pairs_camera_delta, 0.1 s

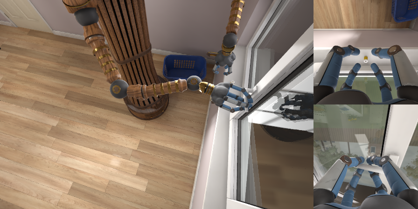R 450 -3 856, 89 39 -22, 28 -87 -40, 16, tips 0 -19 180, 17 0 179, 0 17 179, -19 2 180. L 474 -255 1257, 17 42 89, -47 -76 45, 54, tips 0 37 179, 37 0 179, 0 -37 178, -37 0 179. Camera 1247, -6 -40 -91

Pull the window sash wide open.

R: position x=-50 y=-1 z=+2 rotation rx=+0.1 ry=-2.1 rz=-2.9 grip=-3 thumb thumb_x=+0 thumb_y=+3 thumb_z=-2 index index_x=+0 index_y=+0 index_z=+0 middle middle_x=+0 middle_y=+0 middle_z=+0 ring ring_x=+4 ring_y=-2 ring_z=-2 | L: position x=-2 y=-1 z=+0 rotation rx=+0.0 ry=+0.1 rz=+0.0 index index_x=+0 index_y=+0 index_z=+0 middle middle_x=+0 middle_y=+0 middle_z=+0 ring ring_x=+0 ring_y=+0 ring_z=+0
